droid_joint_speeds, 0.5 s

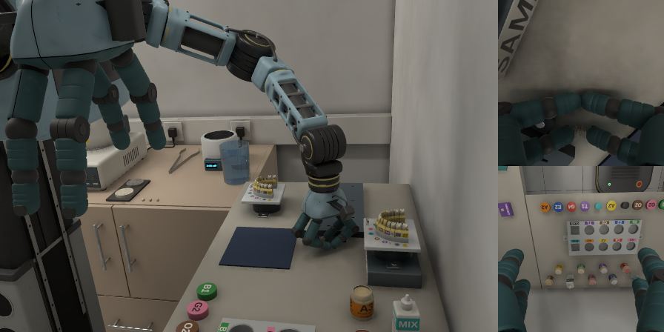R joints 20 107 -2 124 -66 96 122, 341 -360 375, 0 0 -100, 0 100 0, 112, tips 19 -66 131, 19 66 131, -19 66 131, -19 -66 131. L joints 66 29 -101 78 -108 63 -90, 479 131 0, 2 -2 -100, -83 -56 0, 0, tips 19 7 109, 19 -8 108, -19 -14 109, -19 13 109. Torso joints 832. Base. Camera 541 -655 489, -24 90 -36, 97 23 -8

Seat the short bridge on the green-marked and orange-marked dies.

[0.00, 0.00, 0.00, 0.00, 0.00, 0.00, 0.00, 0.00, 0.000, 0.000, 0.000, 0.000, 0.000, 0.000, 0.000, 0.000, 0.000, 0.000, 0.000, 0.000, 0.03, 0.06, -0.01, 0.12, -0.01, 0.02, 0.05, 1.00, 0.000, 0.000, 0.000, 0.000, 0.000, 0.000, 0.000, 0.000, 0.000, 0.000, 0.000, 0.000, 0.000, 0.000, 0.000, 0.000]
